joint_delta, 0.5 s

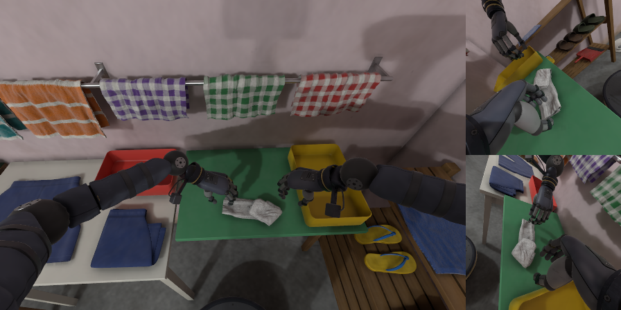R joints 54 63 -81 116 68 -39 -5, 439 -182 952, 0 0 -100, 54 84 0, 37, tips 15 21 124, 21 74 125, 4 73 125, -13 74 122, -28 76 109. L joints 47 31 -73 80 97 -52 -66, 472 37 872, -2 -13 -99, 9 99 -13, 38, tips 15 -20 124, 21 -73 125, 4 -73 125, -13 -74 121, -28 -76 109. Torso joints 827. Base. Head 0 50. Camera 127 0 1534, 64 0 -77, 0 -100 0

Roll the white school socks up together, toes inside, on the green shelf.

Rt500500500i500500500m500500500r500500500l500500500 L486454501438510491439499t499500500i500500500m500500500r500499500l500499500 B500500500 E501500
